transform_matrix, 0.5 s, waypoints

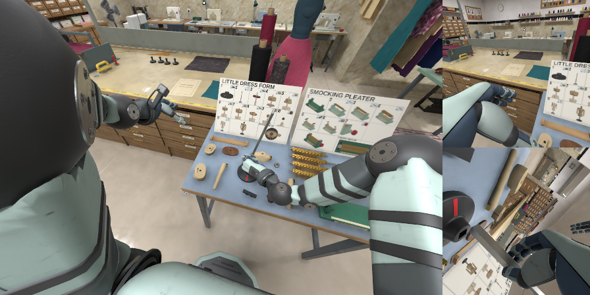R 524 2 121, 95 6 -30, -4 100 6, 9, tips 11 27 104, 20 49 105, 5 48 105, -8 36 47. L 481 262 322, 51 -50 -70, -71 -71 -1, 81, tips 13 10 103, 18 -89 104, 3 -89 105, -11 -90 102. Base. Head 15 49. Camera 130 21 614, 64 18 -75, 27 -96 0
right matrix: -0.303 -0.039 0.952 0.524 0.047 0.997 0.055 0.002 -0.952 0.061 -0.301 0.121; gripper: 0.009; thumb: 0.011 0.027 0.104; index: 0.020 0.049 0.105; middle: 0.005 0.048 0.105; ring: -0.008 0.036 0.047
left matrix: 0.494 -0.707 0.506 0.481 -0.499 -0.708 -0.500 0.262 0.712 -0.006 -0.703 0.322; gripper: 0.081; thumb: 0.013 0.010 0.103; index: 0.018 -0.089 0.104; middle: 0.003 -0.089 0.105; ring: -0.011 -0.090 0.102
base: 0.000 0.000 0.000
head: 0.270 0.848

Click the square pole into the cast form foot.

right matrix: -0.271 -0.030 0.962 0.526 0.000 1.000 0.032 0.000 -0.963 0.008 -0.271 0.122; gripper: 0.000; thumb: 0.015 0.052 0.093; index: 0.018 0.037 0.100; middle: 0.004 0.034 0.097
left matrix: 0.495 -0.707 0.506 0.481 -0.499 -0.708 -0.500 0.262 0.711 -0.005 -0.703 0.322
